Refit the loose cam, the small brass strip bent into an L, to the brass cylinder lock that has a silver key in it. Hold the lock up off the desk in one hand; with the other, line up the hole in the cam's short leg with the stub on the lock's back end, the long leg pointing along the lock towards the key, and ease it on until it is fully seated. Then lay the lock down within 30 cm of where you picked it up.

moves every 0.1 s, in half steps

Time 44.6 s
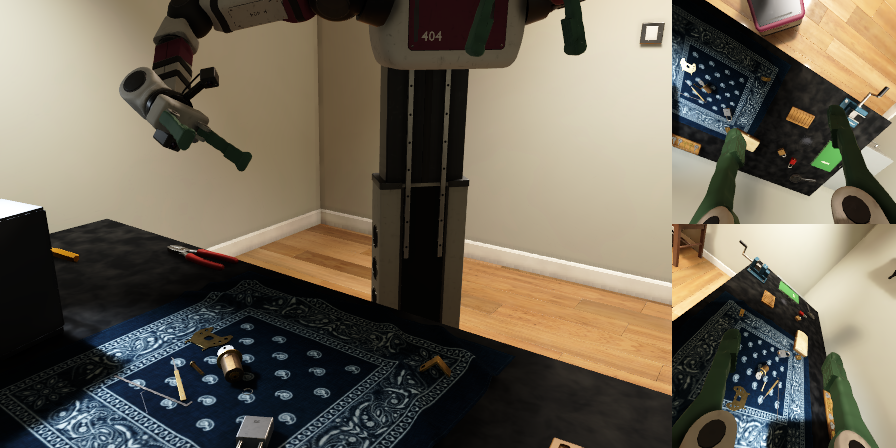C518 R458537453566533432446458427100e430487542 L553503416500600500599500513100e585467463

R500500500500500500460 L500500500500500500460
R508496497503498498460 L498502501501496502460
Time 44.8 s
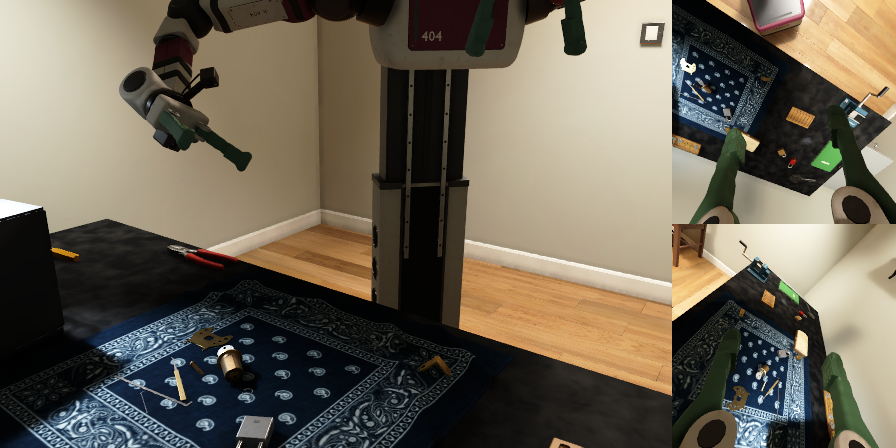C518 R458537453566533432446458427100e430487542 L553503416500600500599500513100e585467463

R519492493507494496460 L496504500502492503460
R538486488516490492500 L489510502504484510500
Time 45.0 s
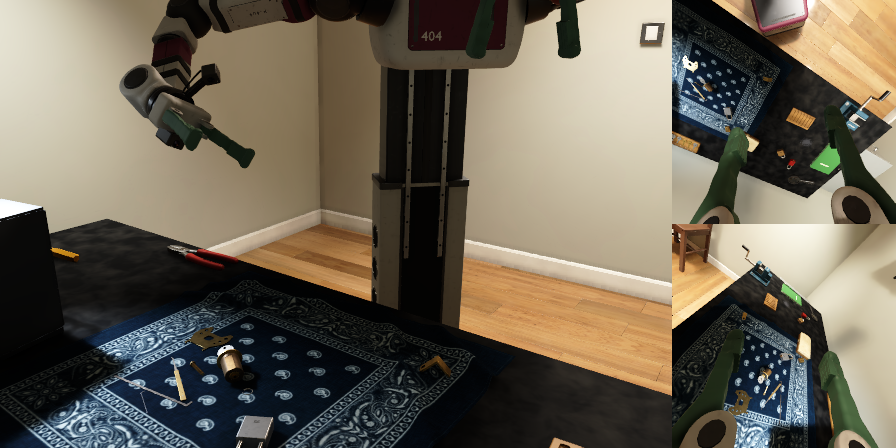C518 R461536452569534436447462424089e430487541 L552504416498600501598502517090e585467463

R558478483526484489460 L483514503507472515460
R566476480533484489461 L480516503511466517460
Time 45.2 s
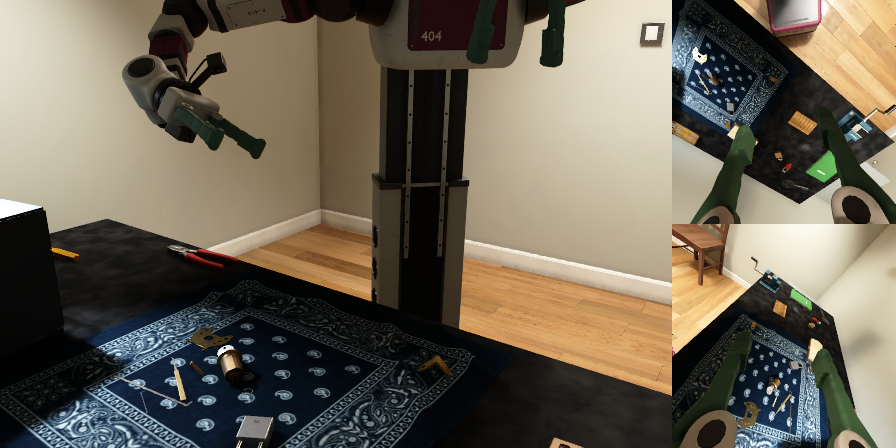C518 R468533450574537444451473417071e429487537 L549506417492600503595507529072e586468463

R559478482538488493500 L482516502511464517461
R548482486539492499500 L480514503511464517500
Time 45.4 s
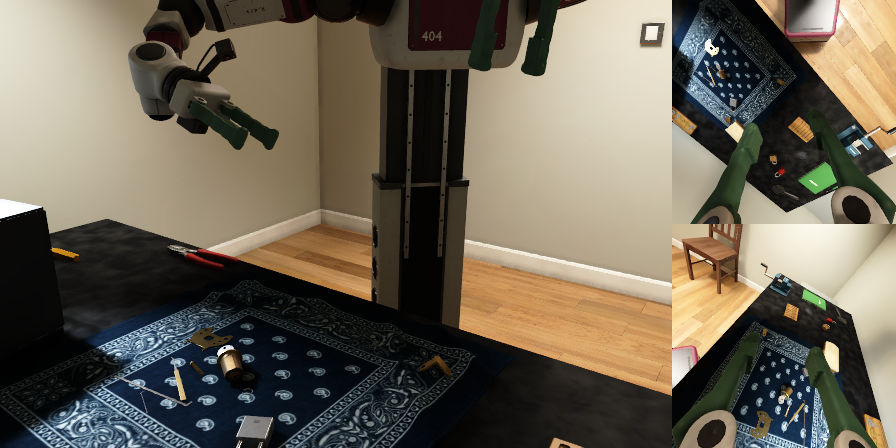C518 R474531448577544453454487412053e429486532 L547507417485599506590511542054e586469463

R540488489538496505500 L479512504512464516500
R530490488539504509500 L480510503515466517500
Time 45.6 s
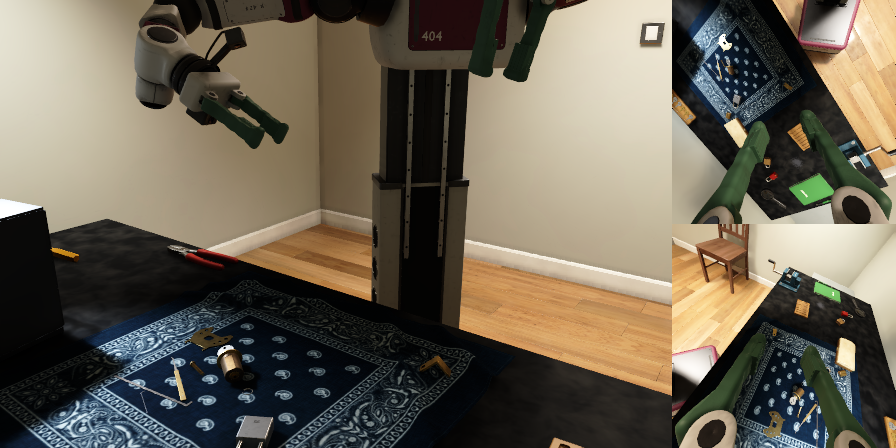C518 R478530447576552460455498411045e428485527 L545509417478597508582514555038e587470462

R522492486536510513500 L480510503515466517500
R513494483533514515500 L482508502514464515500
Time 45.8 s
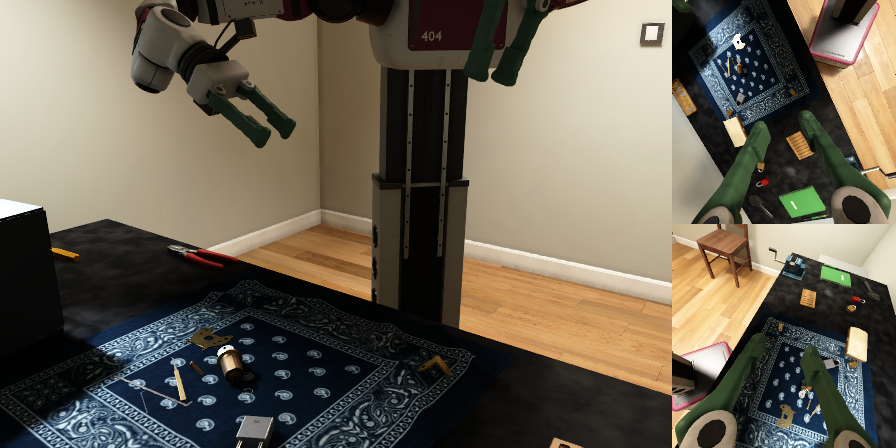C518 R480529445571561465451507413045e428483523 L543510417471595510574515566038e587471462

R502494477529520517500 L484508501516466514500
R492492472526528519500 L483506499517466513500
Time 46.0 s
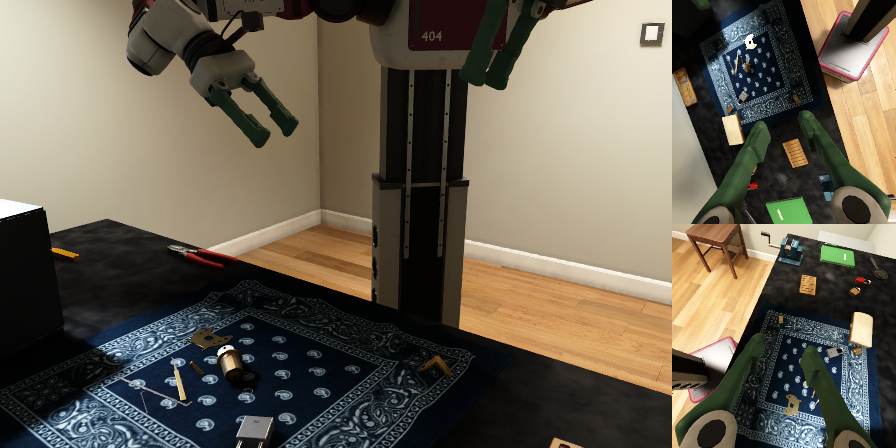C518 R480529442563569466443512419045e428481519 L541511417465593512564514576038e588472462

R484488467523536521500 L484506501517466513500
R477482463517542520500 L484504501517466513500
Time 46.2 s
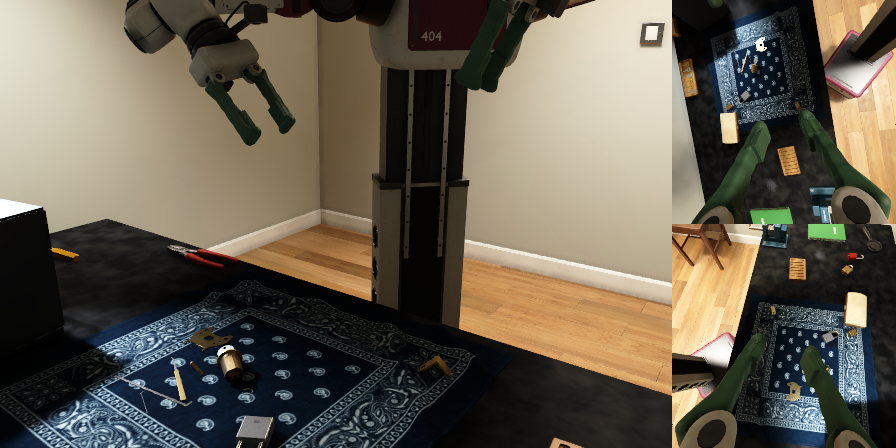C518 R478527438552577463431513429045e429478515 L539511417459590513552511584038e589473462

R469478458512546519500 L486504500520466513500
R463470452504550518500 L487502498519470512500
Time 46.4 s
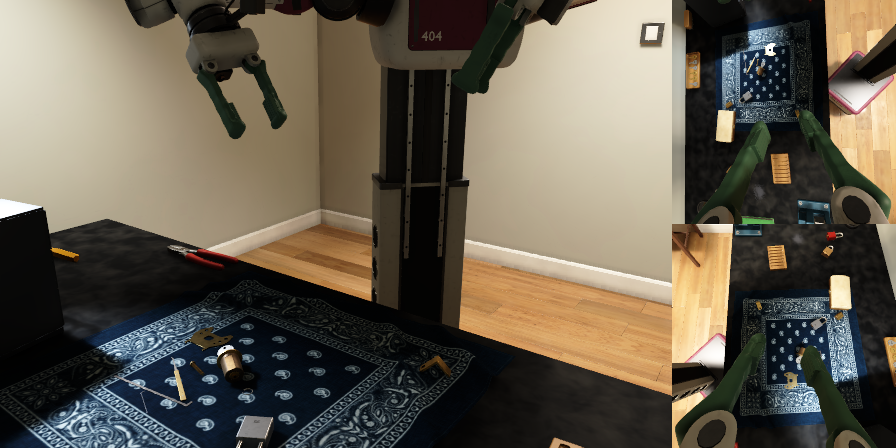C518 R474524434540582458419510443045e429475512 L538512417453587515541506591038e589474462

R457460447498554515500 L489502497517476508500
R457456449492554510500 L492502498511482507500
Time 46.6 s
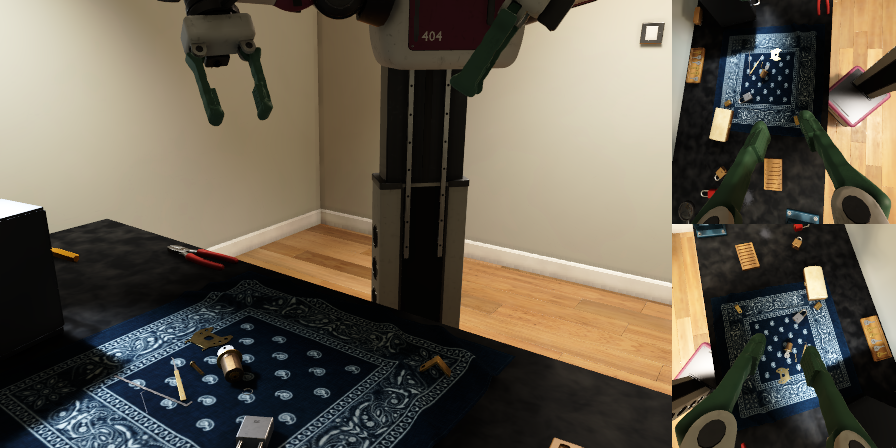C518 R470520428526583450408505460045e430472509 L537512417450585516533502594038e589474462

R460454454488548507500 L494500499508488505500
R469462465489536505500 L497500499504494502500
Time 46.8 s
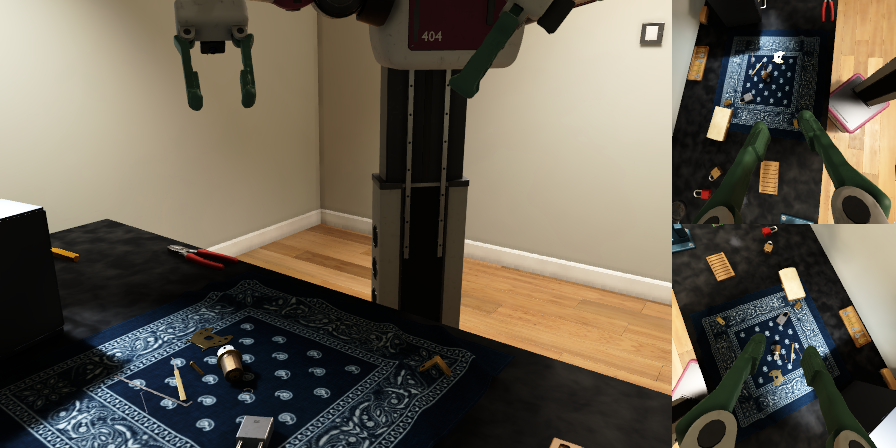C518 R465515423515581443403501476045e430469508 L536512417448584516529500596038e589475462

R479474478491524501500
R489486490496512500500
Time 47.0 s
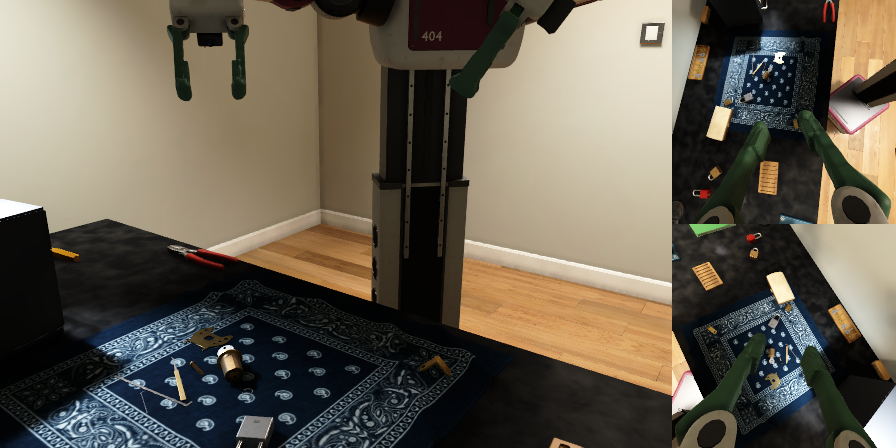C518 R463513421511579440401500483045e430468507 L536512416447584516529500596038e589474462

R496494498498504501500 L501500502500500500500
hold
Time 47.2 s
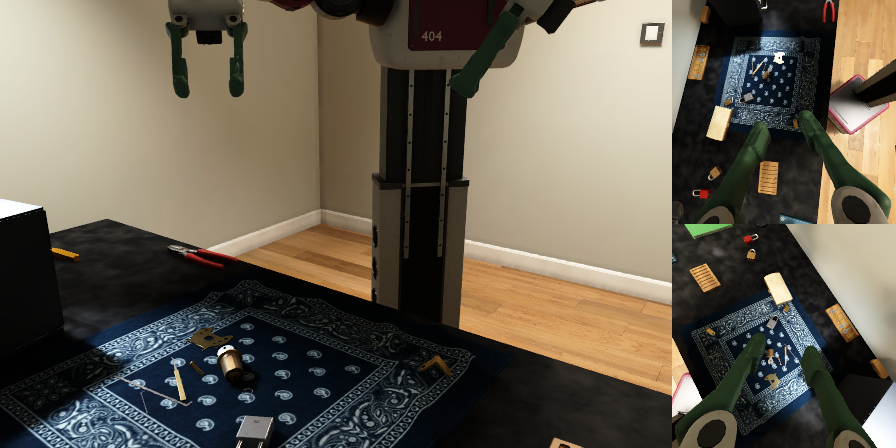C518 R463512421510579439401500484045e431468507 L536512417447584516528500596038e590475462

hold
hold
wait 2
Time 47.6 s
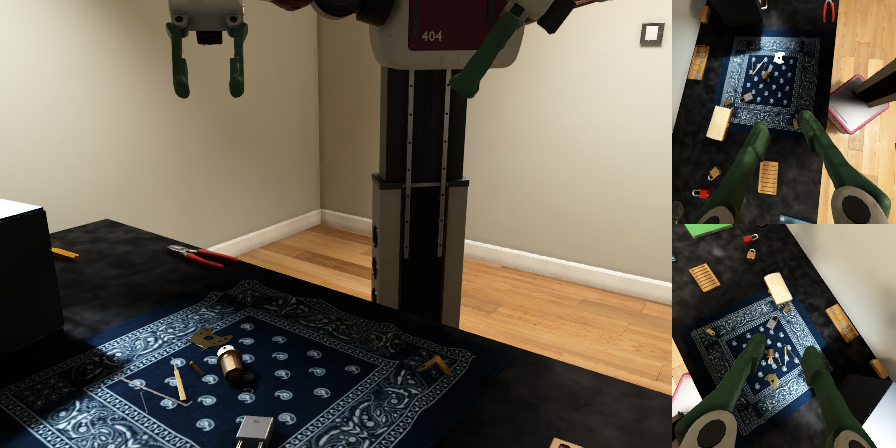C518 R463512421510579439401500484045e431468507 L536512417447584516529500596038e590475462

R500504500 L500504500
R500512500e500510500 L500512500e500512500
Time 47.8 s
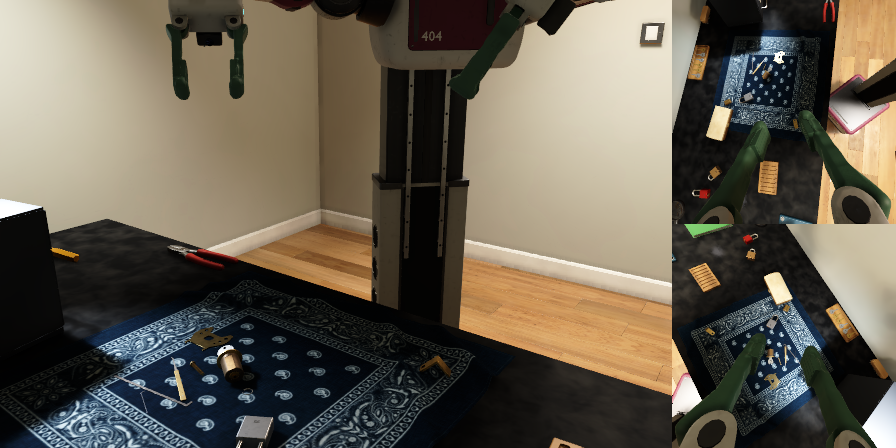C518 R463513421510579439401500484045e430468507 L536513417447584515528500596038e590475462

R500520500e501518502 L500520500e503522501
R502528499e500526500 L500526500e500530500
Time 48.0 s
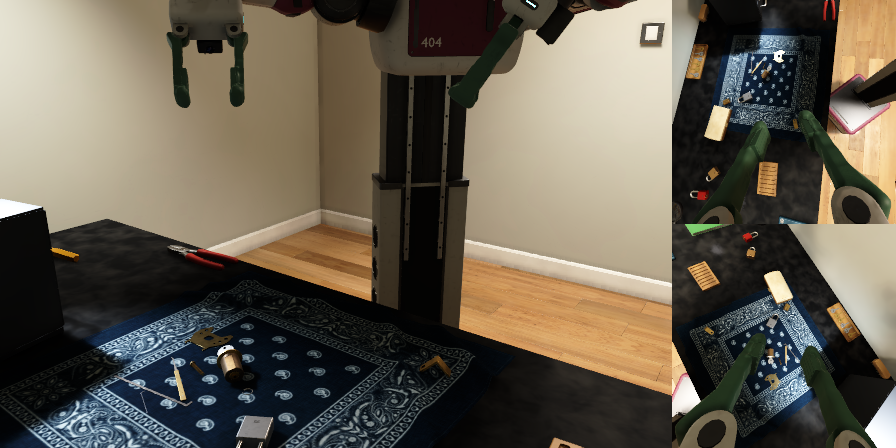C518 R463516421510579439401500484045e431470507 L536515417447584515528500596038e590478462

R502534499e500534500 L500534500e500536500
R502540499e500540500 L500542500e500542500
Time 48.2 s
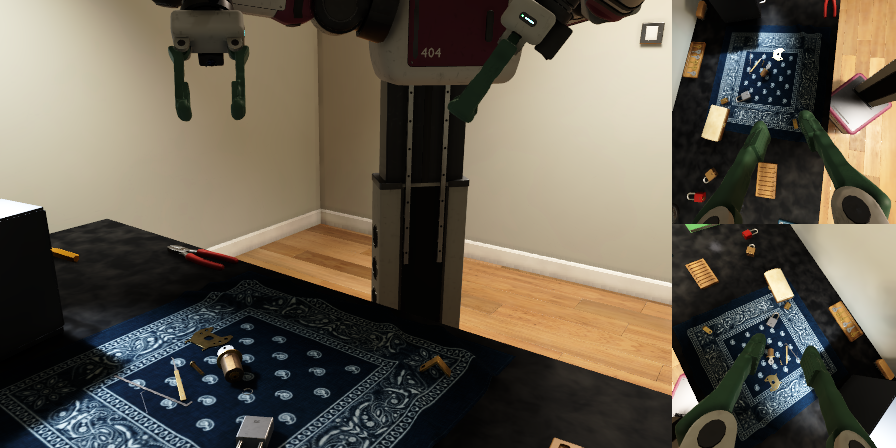C518 R463520421510579439401500484045e431474507 L536520417447584516528500596038e590482462

R500546500e500546500 L500546500e500548500
R500554500e498554501 L500552500e502554499
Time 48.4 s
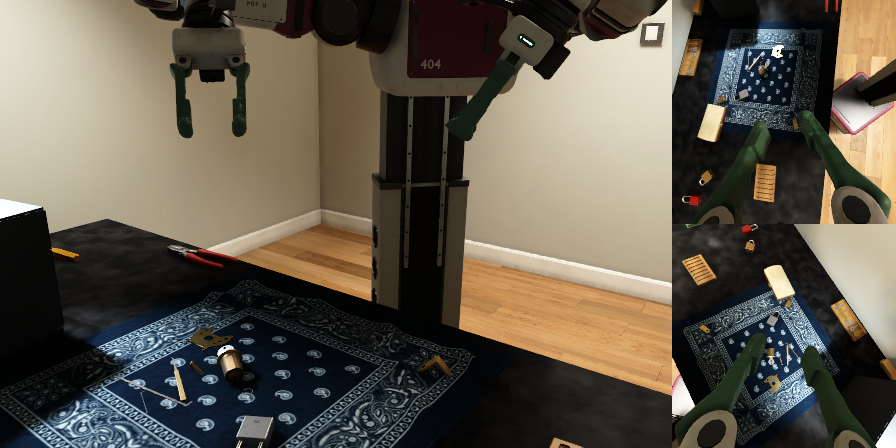C518 R463525421510579439401500484045e431479507 L536525417447584515528500596038e590487462

R500556500e497558499 L500556500e500554500
R500552500e500552500 L500554500e500550500
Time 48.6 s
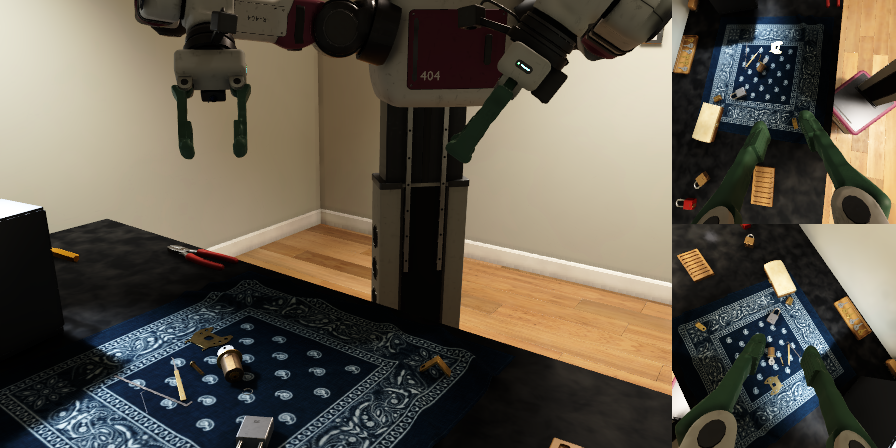C518 R463532421510579439401500484045e430486507 L536531417447584515528500596038e590493462

R500548500e500548500 L500548500e500548500
R501544502e500544500 L501544502e500546500
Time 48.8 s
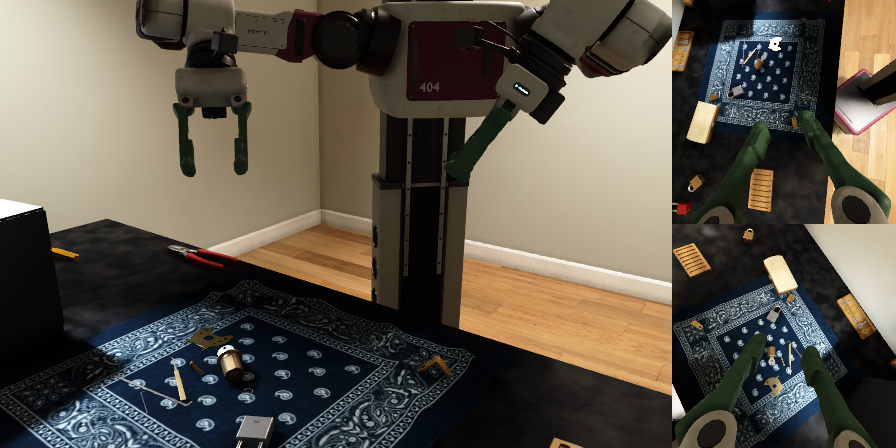C518 R463537421510579439401500484045e430491507 L536537417447584515528500596038e590498462

R501542502e500542500 L501542502e500544500
R501542502e500542500 L500542500e500544500
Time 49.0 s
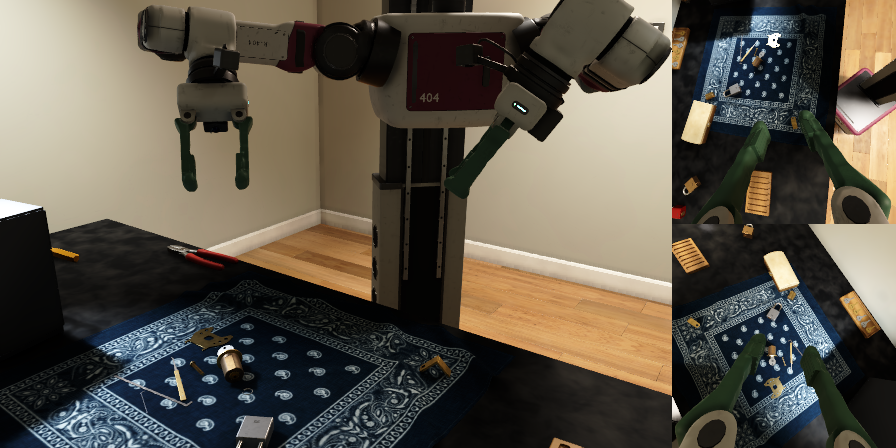C518 R463542421510579439401500484045e430496507 L536541417447584516528500596038e590503462

R500544500e500544500 L500544500e500544500
R500544500e500546500 L500544500e500546500
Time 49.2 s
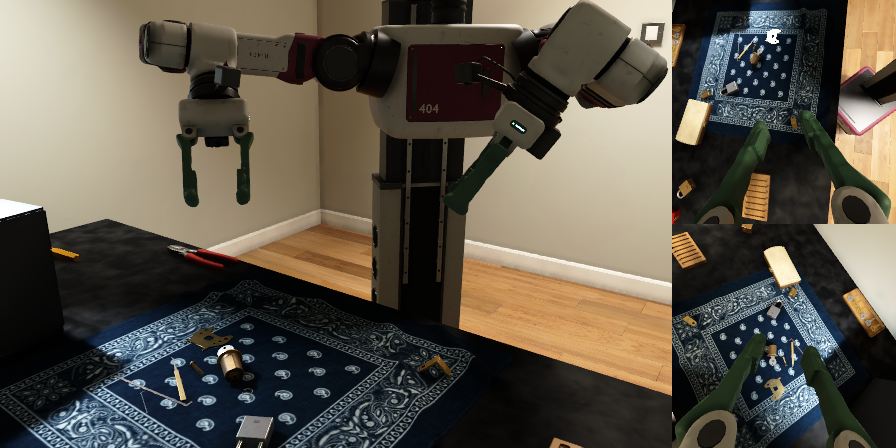C518 R463547421510579439401500484045e430501507 L536546417447584516528500596038e590508462

R500542500e500542500 L500542500e500544500
R500542500e500542500 L500542500e500544500
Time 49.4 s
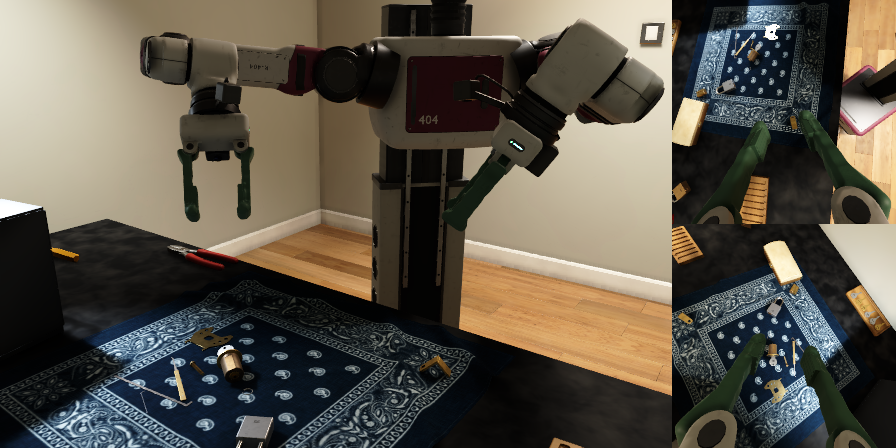C518 R463551421510579439401500484045e430506507 L536551417447584516528500596038e590513462

R500544500e500544500 L501542502e500544500
R502544499e500546500 L503544501e500544500
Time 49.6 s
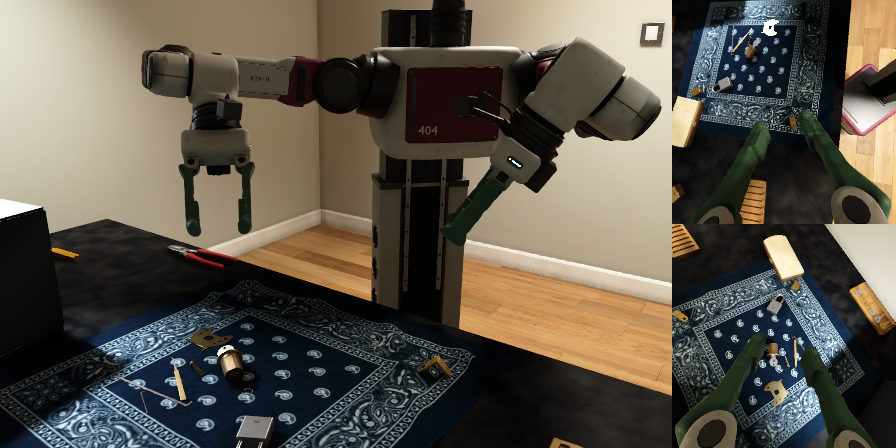C518 R463556421510579439401500484045e430511507 L536556417447584516529500596038e590518462

R502544499e500544500 L502546499e500544500
R500544500e500542500 L500544500e500544500
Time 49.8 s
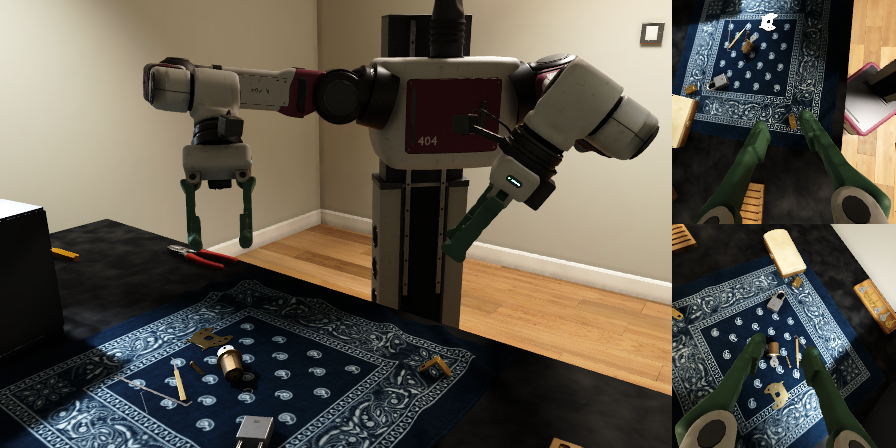C518 R463561421510579439401500484045e430516507 L536561417447584516528500596038e590523462

R501544502e500542500 L500542500e500544500
R501542502e500540500 L500542500e500544500
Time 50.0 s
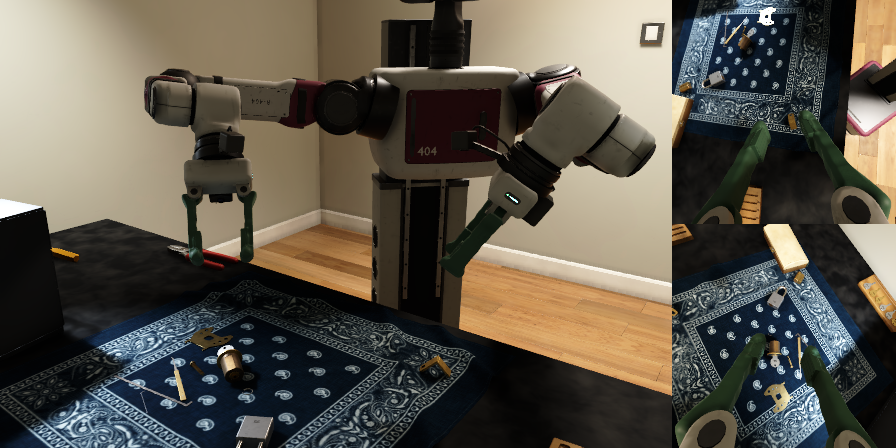C518 R463566421510579439401500484045e430521507 L536566417447584516528500596038e590527462

R500544500e500542500 L500544500e500544500
R500544500e500544500 L500544500e500546500
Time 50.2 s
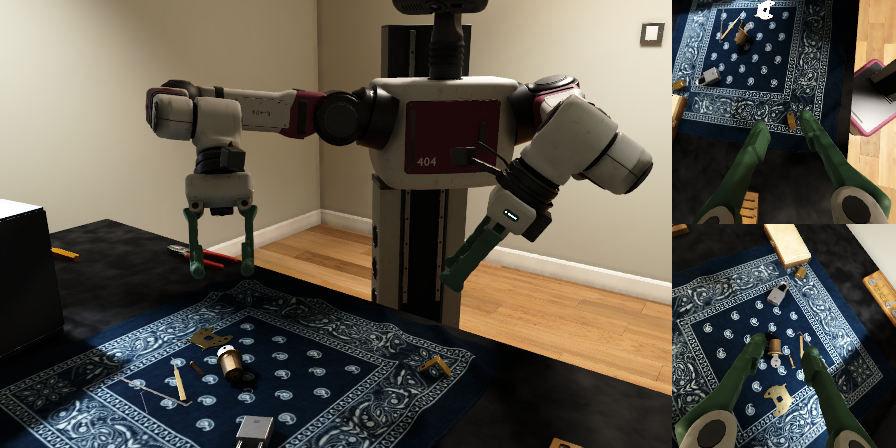C518 R463571421510579439401500484045e430525507 L536571417447584515528500596038e590532462

R500544500e500544500 L500544500e500546500
R500544500e500544500 L500544500e500546500
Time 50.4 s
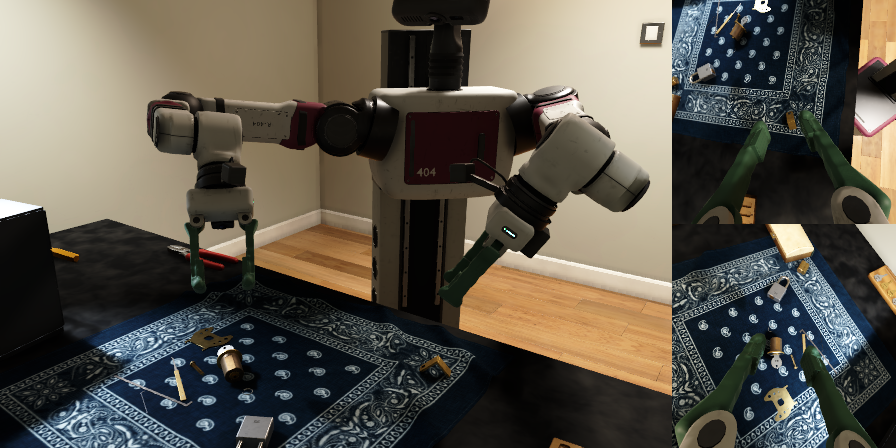C518 R463576421510579439401500484045e430530507 L536576417447584515528500596038e590537462

R500546500e500546500 L500546500e500546500
R500544500e500546500 L500544500e500546500
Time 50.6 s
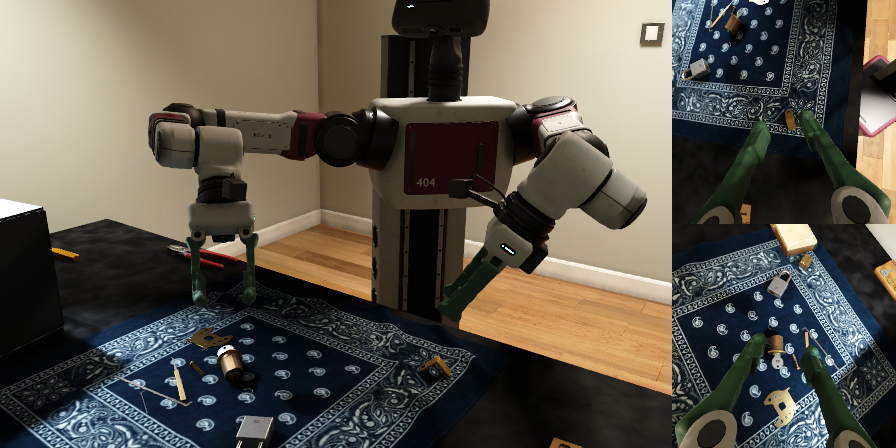C518 R463581421510579439401500484045e430535507 L536581417447584515528500596038e590542462

R500542500e500542500 L501542502e500544500
R500536500e500536500 L500538500e500540500
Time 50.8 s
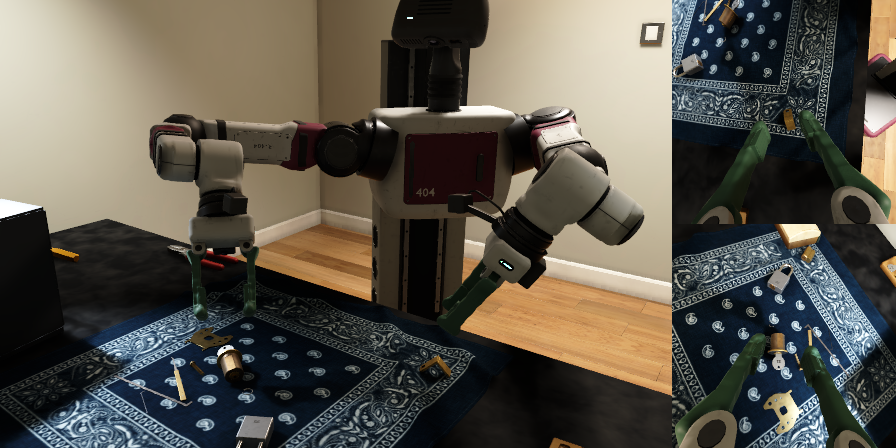C518 R463586421510579439401500484045e430540507 L536585417447584516529500596038e590547462

R501530502e501528502 L500530500e500534500
R503522501e501522502 L500522500e500524500
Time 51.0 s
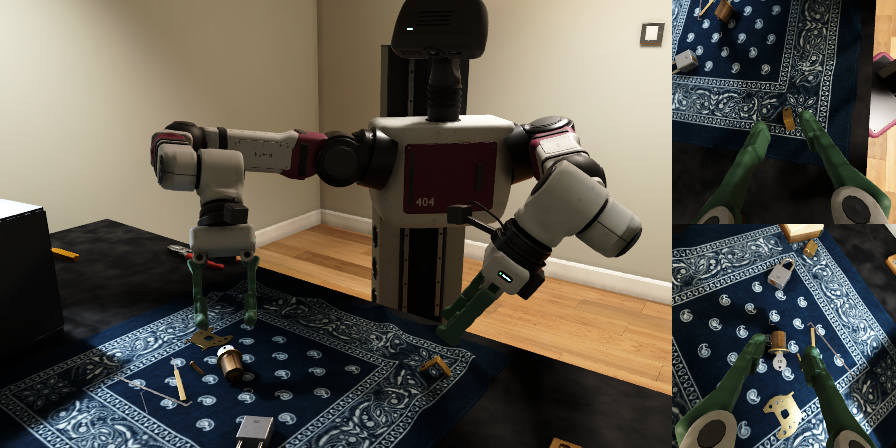C518 R463589421510579439401500484045e431543507 L536588417447584515529500596038e590551462

R500516500 L501514502
L500508500
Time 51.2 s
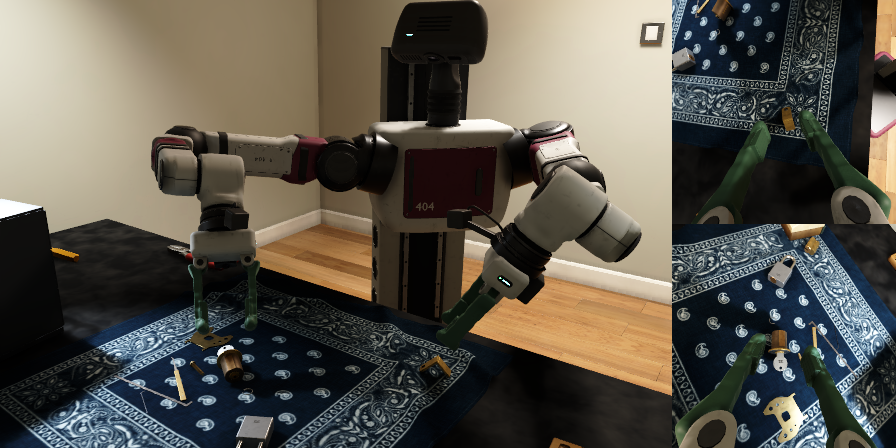C518 R463590421510579439401500484045e431545507 L536589417447584516529500596038e590553462

L500504500
R501502502
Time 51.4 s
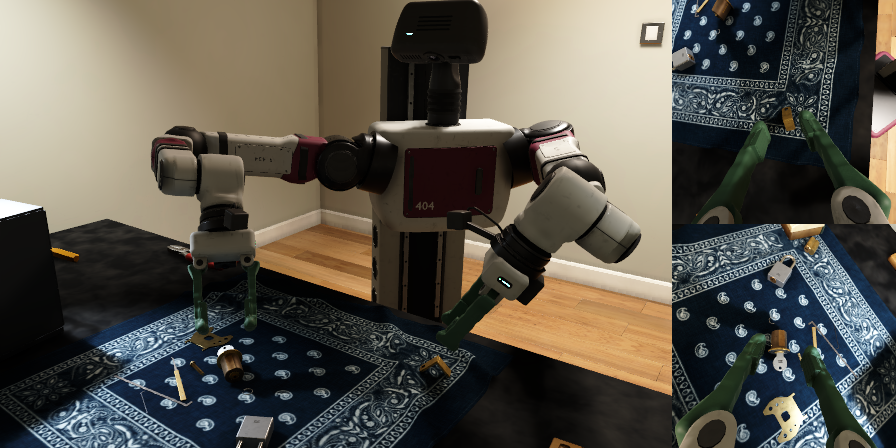C518 R463590421510579439401500484045e431546507 L536590417447584516528500596038e589553462

hold
hold
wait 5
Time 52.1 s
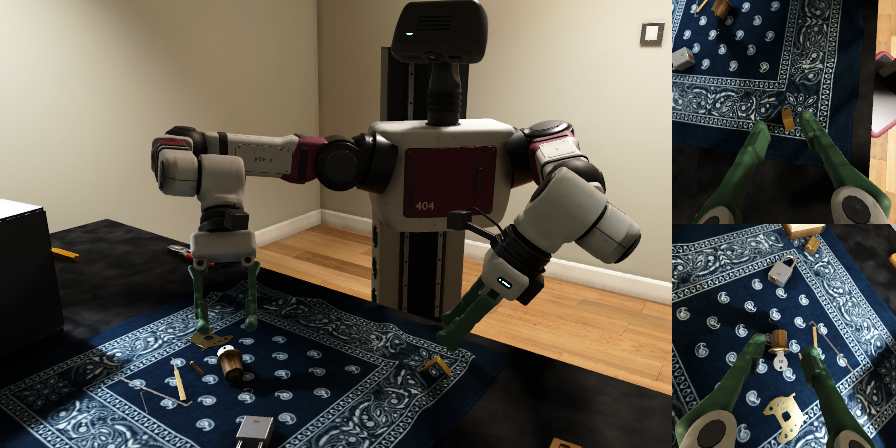C518 R463590421510579439401500484045e431546507 L536590417447584516529500596038e590553462

R502514496499502498497 L497514502
R503528493 L492528505
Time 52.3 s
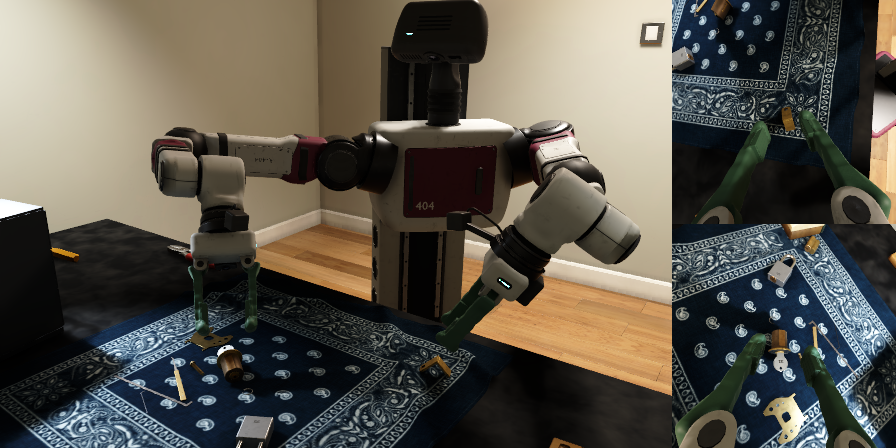C518 R463591421510579439401500484045e430548507 L536591417447584516529500596038e589554462

R503536489500502500500 L490536506
R503536489 L490538506
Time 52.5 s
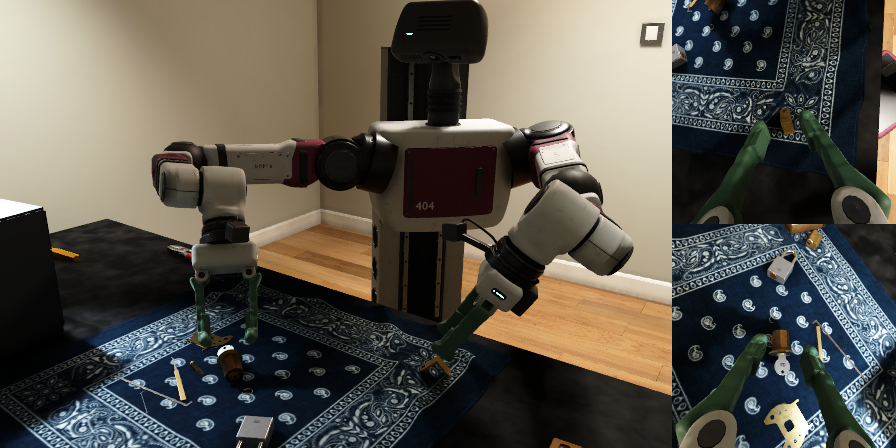C518 R464595419510579439401500485042e430554505 L535595418447584516529500596038e589558462

R504530491 L490534504
R500526493 L492528503
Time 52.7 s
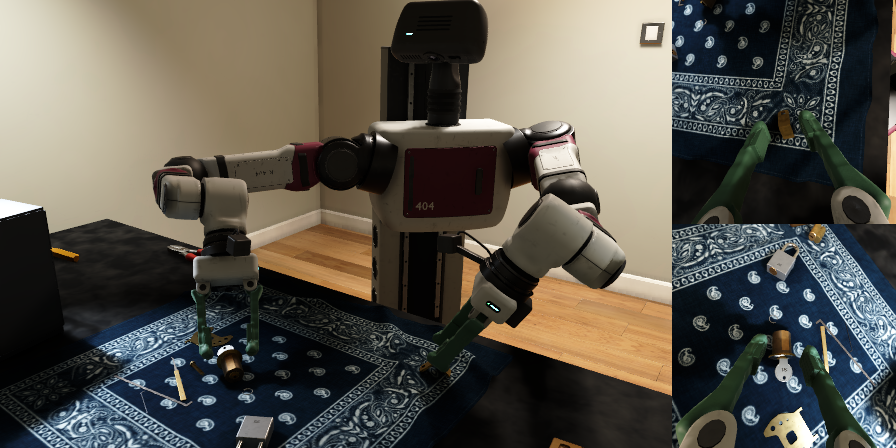C518 R464599418509579439401500485042e431560504 L533599418447584516529500596038e589560463

R501518494 L495520503
R502512496500500500460 L497512502500500500462
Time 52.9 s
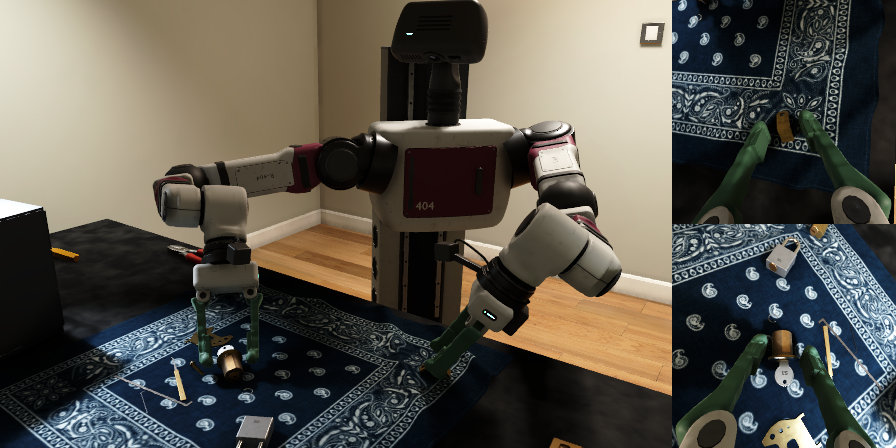C518 R464601418509579439401500485042e431563504 L533601418447584516529500596038e588562463

R502506499500500500460 L498506501
R500502500500500500460
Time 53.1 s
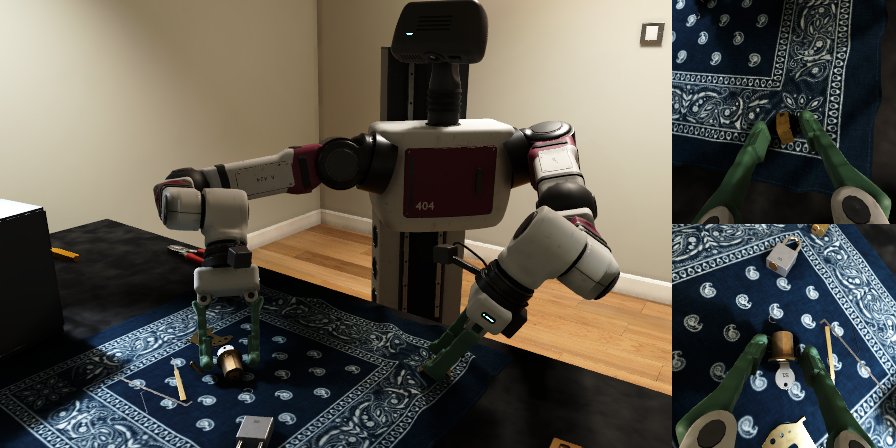C518 R464602417509579439401500485042e431564503 L532602418447584516529500596038e588562463

hold
hold
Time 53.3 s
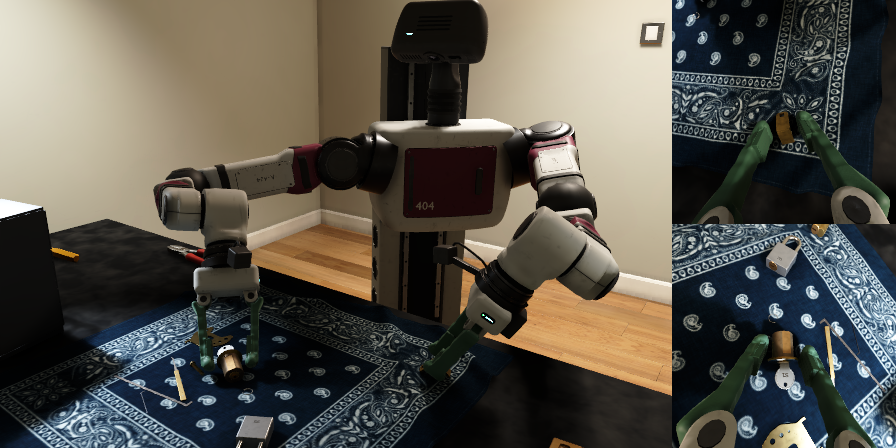C518 R464602417509579439401500485036e431564503 L532602418447584516529500596029e588562463

R501500502500500500464
hold
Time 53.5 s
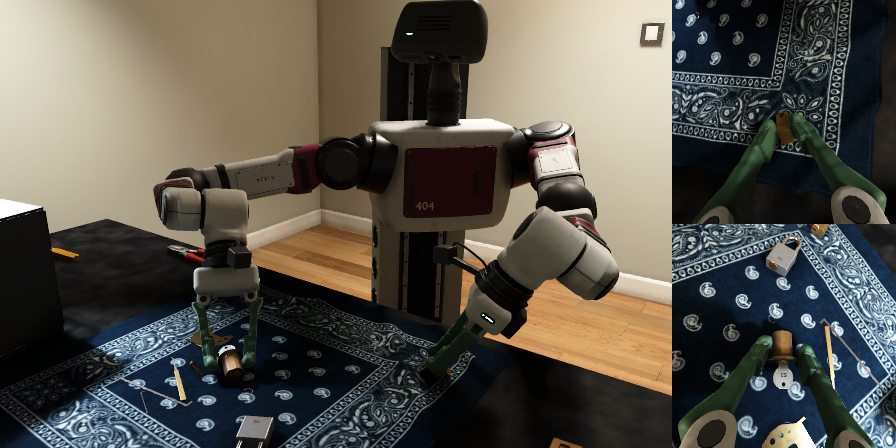C518 R464602417509579439401500485031e431564503 L532602418447584516529500596016e588562463

hold
R500500500
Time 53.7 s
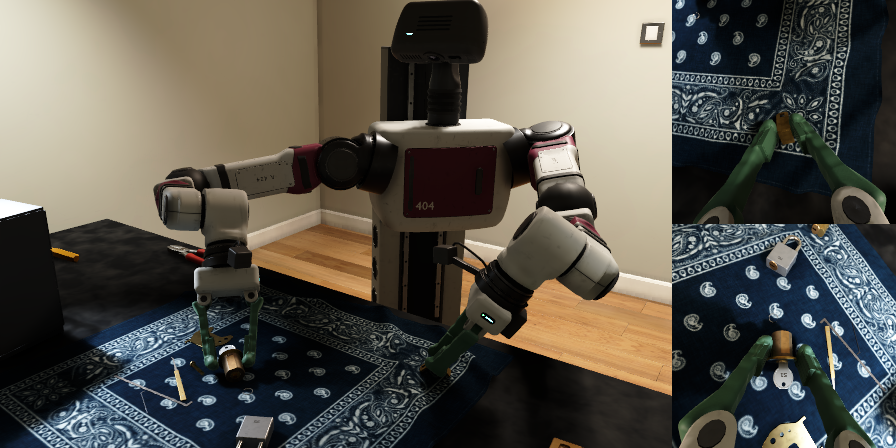C518 R464602417509579439401500485030e431564503 L532602418447584516529500596015e588562463

hold
hold
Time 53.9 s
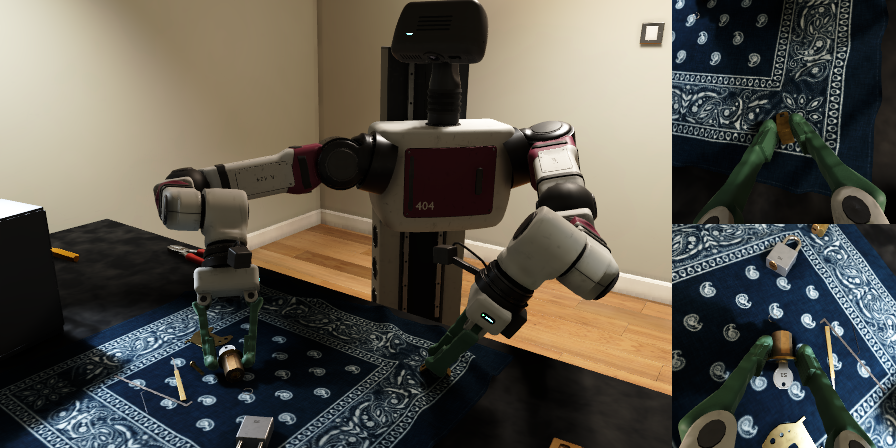C518 R464602417509579439401500485030e431564503 L532602418447584516529500596015e588562463

hold
R500488500 L500488500
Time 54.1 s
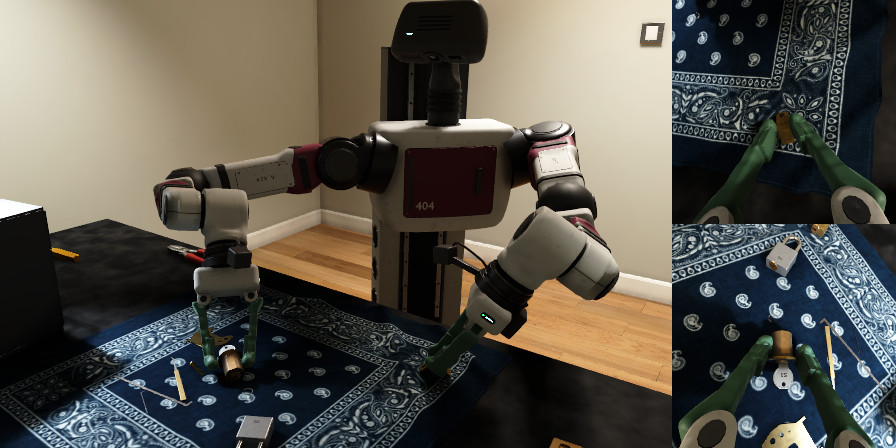C518 R464602417509579439401500485030e431564503 L532602418447584516529500596015e588562463

R502476499 L500474500500498500500
R510468496497496502500 L501462494503488498500
